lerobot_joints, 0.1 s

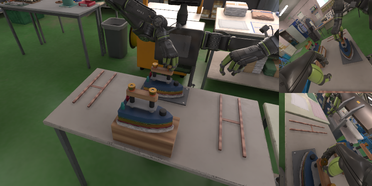R joints 144 26 -113 121 106 -44 49, 360 18 178, 0 0 -100, 71 70 1, 16, tips 8 31 123, 25 61 125, 6 63 125, -10 40 58, -21 40 52. L joints 114 64 -83 84 135 -87 -37, 438 280 252, -3 -20 -98, -33 93 -18, 32, tips 16 -23 124, 24 -70 126, 6 -70 125, -10 -40 66, -21 -39 60. Torso joints 235. Base. Camera 1165 142 667, -72 -26 -64, -34 94 0
{"right_j1.pos": 143.8, "right_j2.pos": 26.3, "right_j3.pos": -113.3, "right_j4.pos": 121.1, "right_j5.pos": 105.9, "right_j6.pos": -44.0, "right_j7.pos": 48.7, "right_grip.pos": 17, "right_thumb_x.pos": 7.6, "right_thumb_y.pos": 31.4, "right_thumb_z.pos": 123.2, "right_index_x.pos": 24.9, "right_index_y.pos": 61.3, "right_index_z.pos": 125.1, "right_middle_x.pos": 6.4, "right_middle_y.pos": 63.3, "right_middle_z.pos": 124.9, "right_ring_x.pos": -9.7, "right_ring_y.pos": 40.5, "right_ring_z.pos": 57.7, "right_little_x.pos": -21.3, "right_little_y.pos": 40.3, "right_little_z.pos": 52.2, "left_j1.pos": 113.6, "left_j2.pos": 64.4, "left_j3.pos": -82.5, "left_j4.pos": 84.0, "left_j5.pos": 134.7, "left_j6.pos": -87.4, "left_j7.pos": -37.5, "left_grip.pos": 33, "left_thumb_x.pos": 15.5, "left_thumb_y.pos": -23.4, "left_thumb_z.pos": 124.3, "left_index_x.pos": 23.6, "left_index_y.pos": -70.4, "left_index_z.pos": 125.7, "left_middle_x.pos": 5.8, "left_middle_y.pos": -70.5, "left_middle_z.pos": 125.1, "left_ring_x.pos": -9.6, "left_ring_y.pos": -40.1, "left_ring_z.pos": 66.1, "left_little_x.pos": -20.9, "left_little_y.pos": -39.2, "left_little_z.pos": 59.7, "t1.pos": 235.0, "forward.pos": 0.0, "left.pos": 0.0, "turn_left.pos": 0.0}

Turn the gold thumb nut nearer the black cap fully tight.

{"right_j1.pos": 148.2, "right_j2.pos": 22.8, "right_j3.pos": -115.5, "right_j4.pos": 122.0, "right_j5.pos": 103.0, "right_j6.pos": -45.7, "right_j7.pos": 62.5, "right_grip.pos": 0, "right_thumb_x.pos": 24.7, "right_thumb_y.pos": 66.4, "right_thumb_z.pos": 106.2, "right_index_x.pos": 21.3, "right_index_y.pos": 44.8, "right_index_z.pos": 117.9, "right_middle_x.pos": 5.4, "right_middle_y.pos": 45.3, "right_middle_z.pos": 115.9, "right_ring_x.pos": -10.5, "right_ring_y.pos": 41.2, "right_ring_z.pos": 57.0, "right_little_x.pos": -21.3, "right_little_y.pos": 41.1, "right_little_z.pos": 51.7, "left_j1.pos": 113.6, "left_j2.pos": 64.4, "left_j3.pos": -82.5, "left_j4.pos": 84.0, "left_j5.pos": 134.7, "left_j6.pos": -87.4, "left_j7.pos": -37.5, "left_grip.pos": 34, "left_thumb_x.pos": 16.2, "left_thumb_y.pos": -22.7, "left_thumb_z.pos": 125.1, "left_index_x.pos": 23.7, "left_index_y.pos": -70.4, "left_index_z.pos": 125.7, "left_middle_x.pos": 6.0, "left_middle_y.pos": -71.2, "left_middle_z.pos": 125.7, "left_ring_x.pos": -9.7, "left_ring_y.pos": -40.0, "left_ring_z.pos": 65.8, "left_little_x.pos": -21.1, "left_little_y.pos": -39.3, "left_little_z.pos": 59.3, "t1.pos": 235.1, "forward.pos": 0.0, "left.pos": 0.0, "turn_left.pos": 0.0}
